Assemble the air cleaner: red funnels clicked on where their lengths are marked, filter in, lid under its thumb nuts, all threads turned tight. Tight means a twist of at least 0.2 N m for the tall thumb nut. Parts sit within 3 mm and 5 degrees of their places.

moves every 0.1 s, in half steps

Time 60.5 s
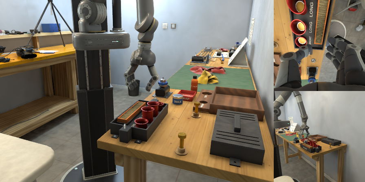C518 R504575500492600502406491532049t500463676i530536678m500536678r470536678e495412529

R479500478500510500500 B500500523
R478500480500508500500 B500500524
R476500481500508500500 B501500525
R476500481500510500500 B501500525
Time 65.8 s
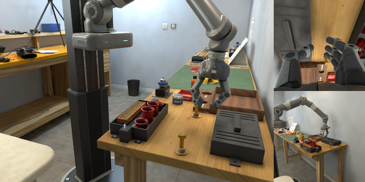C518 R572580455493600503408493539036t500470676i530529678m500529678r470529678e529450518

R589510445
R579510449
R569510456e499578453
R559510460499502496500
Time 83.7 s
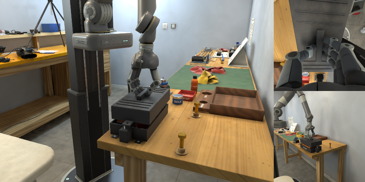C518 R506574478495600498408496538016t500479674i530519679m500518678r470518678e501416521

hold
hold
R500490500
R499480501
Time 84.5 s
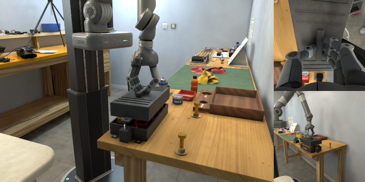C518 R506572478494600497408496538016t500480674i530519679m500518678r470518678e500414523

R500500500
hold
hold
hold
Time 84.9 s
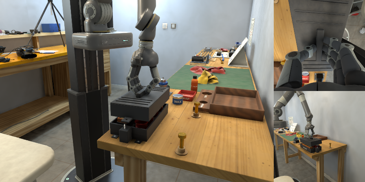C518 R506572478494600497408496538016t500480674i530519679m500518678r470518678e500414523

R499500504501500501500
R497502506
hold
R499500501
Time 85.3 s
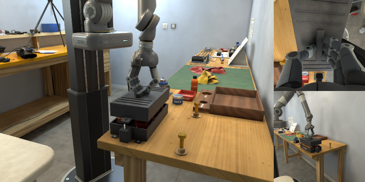C518 R505572479494600498408495538016t500480674i530519679m500518678r470518678e501415523

R499502499
R500506497
R503506500
hold
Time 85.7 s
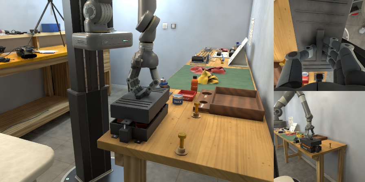C518 R505573478494600498408495538016t500480674i530519679m500518678r470518678e502415522

R500498503
R499498504
R497498503
R496498501
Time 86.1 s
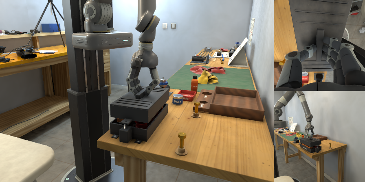C518 R505573479494600498408495538016t500480674i530519679m500518678r470518678e501415522

hold
R497500497
R499500496
R501498496
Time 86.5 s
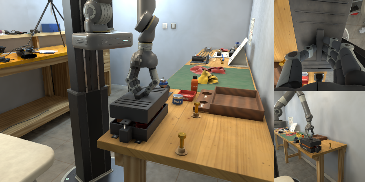C518 R505573478494600498408495538016t500480674i530519679m500518678r470518678e501415522

R504498499
hold
R501498501
R501498501
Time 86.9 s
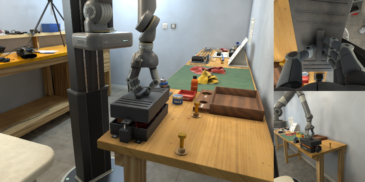C518 R505573478494600498408495538016t500479674i530519679m500518678r470518678e501415522

R500500503
R499504501
R497514500
R497522500
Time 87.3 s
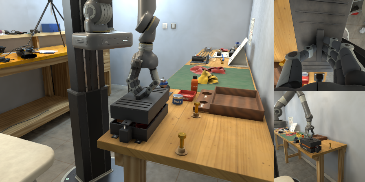C518 R505574479494600498408495538015t500480674i530519679m500518678r470518678e502416521

R499526501
R499530501
hold
hold
R496516501
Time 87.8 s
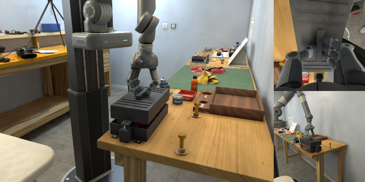C518 R505574479495600498408496538015t500480674i530519678m500518678r470518677e501416520

R497506500
R499504501
R499506501
hold
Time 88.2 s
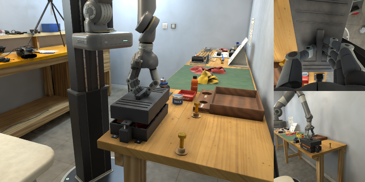C518 R505574479494600498408495538015t500480674i530519679m500518678r470518678e502416521

hold
hold
R496508501499500501500
R496506501497500503500
R497500503
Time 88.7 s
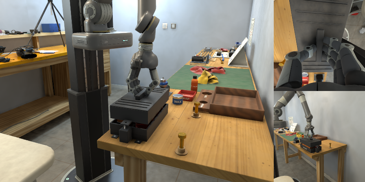C518 R505574479494600497408495538016t500480674i530519679m500518678r470518678e502416522

R499494501
R499498499
R500504497
R503504500
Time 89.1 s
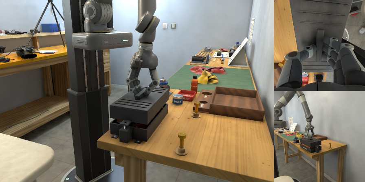C518 R505574478493600498408495538016t500480674i530519679m500518678r470518678e502416522

hold
R501502504
R499502504
R496502504
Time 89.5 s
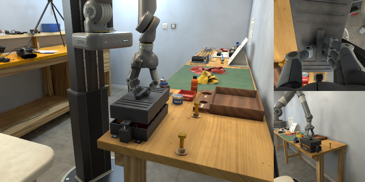C518 R505574479493600498408495538016t500480674i530519679m500518678r470518678e502416522

R496502501
R497502500
R497502497
hold
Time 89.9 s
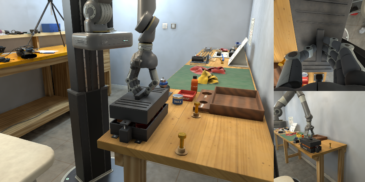C518 R504574479493600498408495538016t500480674i530519679m500518678r470518678e502416522

R500502497
R503502497
hold
R503502500
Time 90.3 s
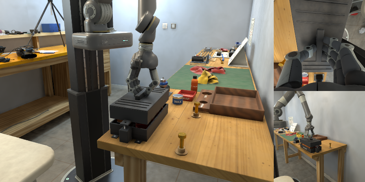C518 R505574478493600498408495538016t500480674i530519679m500518678r470518678e502416522

R503502503
R500504503
R497508503
R496518501
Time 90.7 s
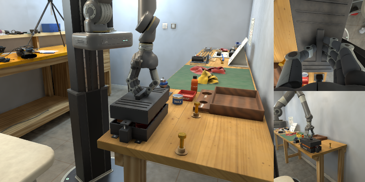C518 R505574479494600498408495538015t500480674i530519679m500518678r470518677e502416522

R497530500
R499534501
R499538501
hold
hold
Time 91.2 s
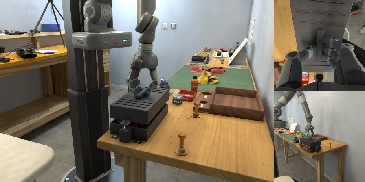C518 R505574479494600498408496538015t500480674i530519679m500518678r470518677e502416521

R499524501
R499514501
R499512501
hold
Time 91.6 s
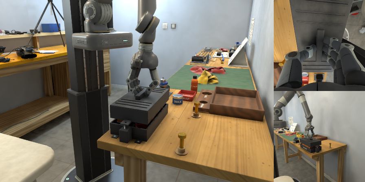C518 R505574479494600498408495538015t500480674i530519679m500518678r470518677e502416522

R497514500
hold
hold
hold
R499514501496500501500
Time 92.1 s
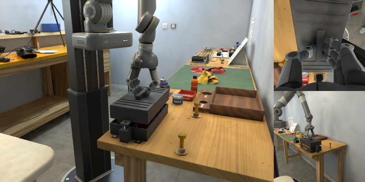C518 R505574479494600497408495538015t500480674i530519679m500518678r470518677e502416522

R499508501
R499502501
R499506499
R500510497
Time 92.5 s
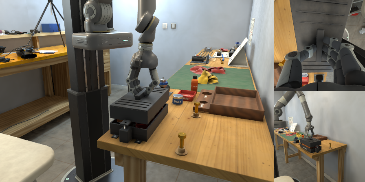C518 R505574479494600497408495538016t500479674i530519679m500518678r470518677e502416522

R501510499
R501510501
hold
R500510503
R499510504
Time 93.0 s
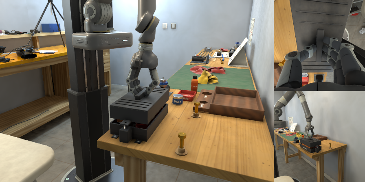C518 R505574479494600497408495538016t500479674i530519679m500518678r470518677e502416522

R497510503
hold
R497510500
hold
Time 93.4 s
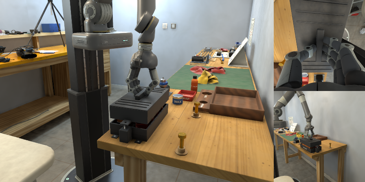C518 R505574479494600497408496538016t500479674i530519679m500518678r470518677e502416522

R499510499497500503500
R500510497
R501510499
hold
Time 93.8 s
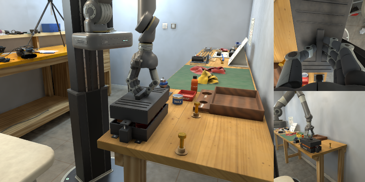C518 R505574479494600497408495538016t500479674i530519679m500518678r470518677e502416522

R501510501
R500512500
R499516501
R499526501
R499538501
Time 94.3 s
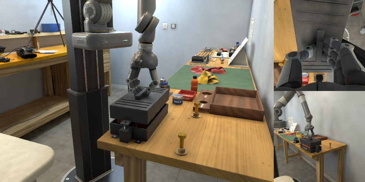C518 R505574479494600497408496538015t500480674i530519679m500518678r470518677e502416522

R499542501
R499546501
hold
R504500496500500500500
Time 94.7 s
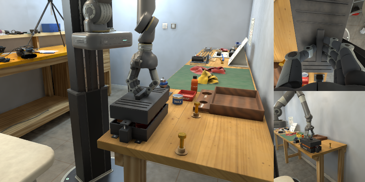C518 R505574479495600497408496538016t500480674i530519679m500518678r470518677e502416521

hold
hold
R496502504
hold
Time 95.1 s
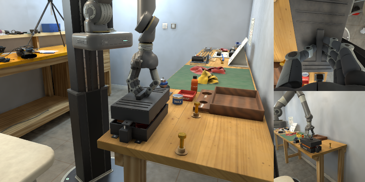C518 R505574478495600497408496538016t500479674i530519679m500518678r470518678e501416521

R499496501
R500484500
R500478500
hold
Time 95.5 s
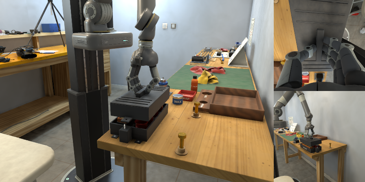C518 R505571478495600497408496538016t500479674i530519679m500518678r470518678e501414524

R500498500
hold
hold
R500500500
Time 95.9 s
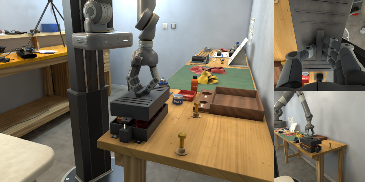C518 R505571478495600497408496538016t500479674i530519679m500518678r470518678e501414524

hold
hold
hold
R497500500501500501500
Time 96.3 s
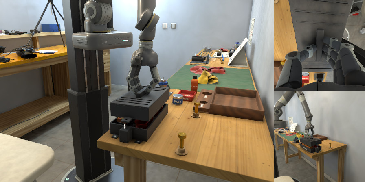C518 R505572478495600497408496538016t500479674i530519679m500518678r470518678e501414524

R496502499504500501500
R496504496504502501500
R496506496504502501500
hold
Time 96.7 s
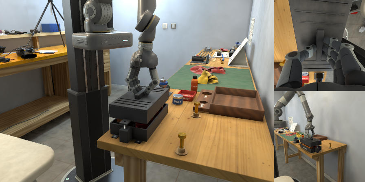C518 R504573477493600500408494539016t500479674i530519679m500518678r470518678e502416522

hold
hold
R500502500
R500504500
R500506500
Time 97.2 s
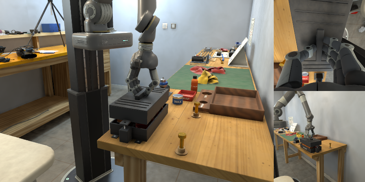C518 R505574478493600500408494539016t500479674i530519679m500518678r470518678e502416521

R500510500
R499516499
R499520499
R499518501
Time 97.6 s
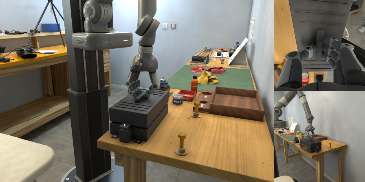C518 R505577477493600500408494539016t500479674i530519679m500518678r470518678e504419519

R499512501
hold
hold
hold
R500502500t500519492i500488495m500488495r500488495
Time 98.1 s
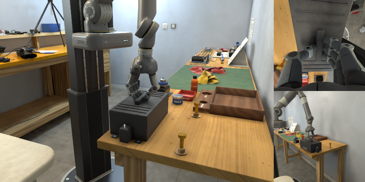C518 R504579477493600500408494539016t500479674i530519679m500519678r470518678e504420517

Rt500507498i500496499m500496499r500496499
Rt500499500i500501500m500501500r500501500
Rt500498500i500502500m500502500r500502500
Rt500497500i500503500m500503500r500503500
Rt500496500i500504500m500504500r500504500
Rt500490501i500509500m500509500r500509500
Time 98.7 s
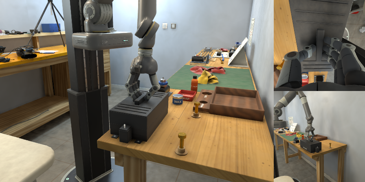C518 R504579477493600500408494539023t500477674i530523679m500523679r470523678e504420517

Rt500487502i500507500m500507500r500507500
Rt500486502i500504499
Rt500487502m500501499
R503500500500500500500t500489502
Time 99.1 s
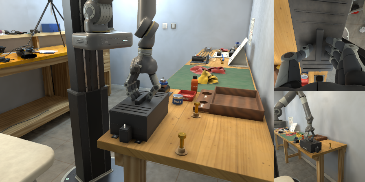C518 R504579477494600500408494539039t500466675i530529678m500529678r470529678e504419517

R504488501500498500500t500491502
R508474503500490500500
R523458506500470500500t500504500
R539454509500450500500t500508500
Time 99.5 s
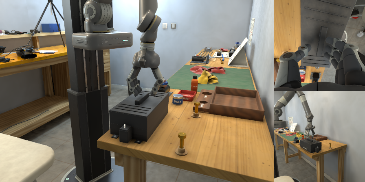C518 R508572478494600499403495523044t500462676i530529678m500529678r470529678e502416522

R556464515501434499500t500508499
R566476517501420499500
R569488517500416500500
R569494517500416500500t500502500
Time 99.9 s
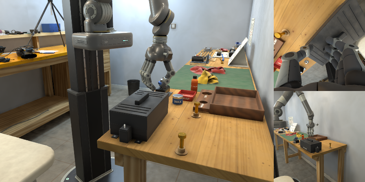C518 R523567482496600496407495463038t500468676i530529678m500529678r470529678e500412527

R569498519501414499500
R568500518501414499500e500504483
R568502518501416499500
R569504517501416499500
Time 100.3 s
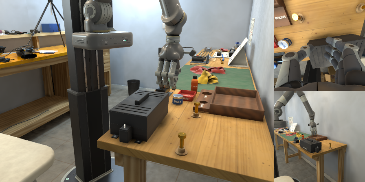C518 R538567486499600496450496413036t500469676i530529678m500529678r470529678e501413525

R569506517503416500500
R568508518503416500500
R569510517501416499500
R566516517500416500500
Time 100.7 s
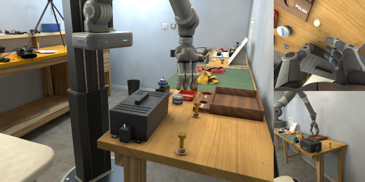C518 R554570490501600497514497401036t500469676i530529678m500529678r470529678e504418521

R568524515500416500500
R566534517501420499500
R555546514501432499500
R542552509500446500500
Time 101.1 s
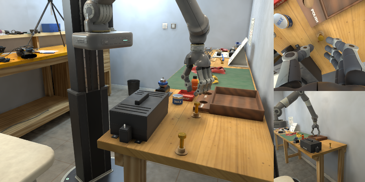C518 R567578493501600498566498424036t500469676i530529678m500529678r470529678e511427514

R527548507500468500500
R511538503499486499500
R501526501
R497514500
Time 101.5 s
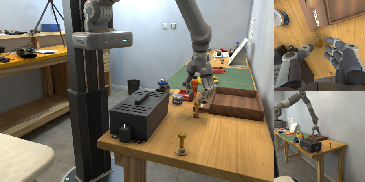C518 R570586494502600498574497432036t500469676i530529678m500529678r470529678e516434512

R499508499
hold
hold
hold
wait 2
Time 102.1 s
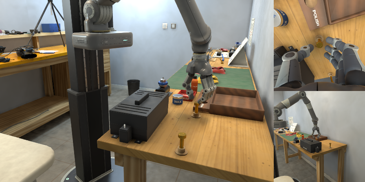C518 R570587494502600498573497432036t500469676i530529678m500529678r470529678e516435512

R500508500
R500516500
R500520500
R500520500
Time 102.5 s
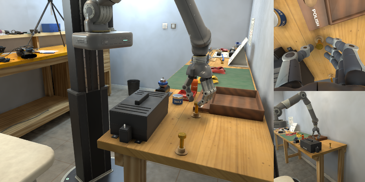C518 R570590494502600498573497432036t500469676i530529678m500529678r470529678e518437512

R500518500
R501514501
R501508501
R500502500
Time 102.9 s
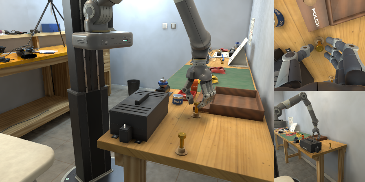C518 R570593494502600498573497432036t500469676i530529678m500529678r470529678e519439511

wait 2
Rt500504500i500496500m500497500r500495500
Rt500510500i500490500m500490500r500494500
Rt500505500i500495500r500494500
Rt500505500i500495500m500496500r500494500
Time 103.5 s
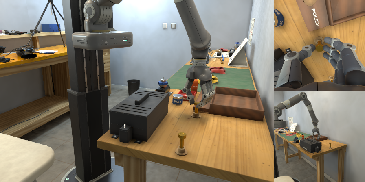C518 R570593494502600498573497432023t500475676i530522678m500522678r470524678e519439511

Rt500501500i500499500r500499500
Rt500503499r500499499
R500498500m500499499
R500486500t500503499i500498499m500497499r500499499
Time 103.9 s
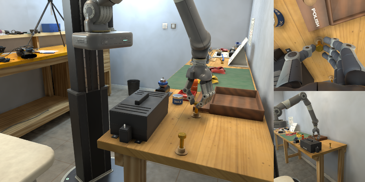C518 R570593494502600498573497432023t500476676i530521678m500522678r470521678e519439511

R499468501r500499500
R496442501500494500500
R491422503500486500500
R482418507501470501500
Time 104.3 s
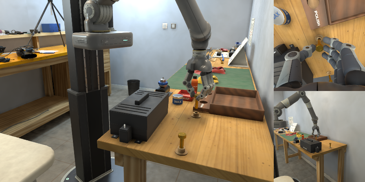C518 R569581494503600498577497436022t500477676i530520677m500522678r470521678e513430513

R470424512501450501500e438446491
R462438515500436500500
R457454519500428500500
R456466521501424501500
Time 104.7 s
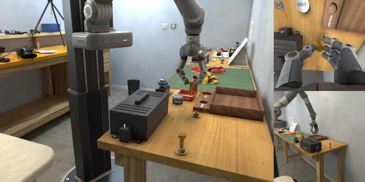C518 R561567498503600499597496477022t500477676i530520677m500522678r470520678e500419511

R456474521501422501500
R453482521501420501500
R453486521501418501500
R454490522501420501500
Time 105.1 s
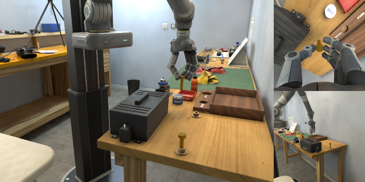C518 R551562503503600501592497538022t500477676i530520677m500522678r470520678e489414509

R454494522500420500500
R453496521500420500500
R453498521500420500500
R453500521500418500500
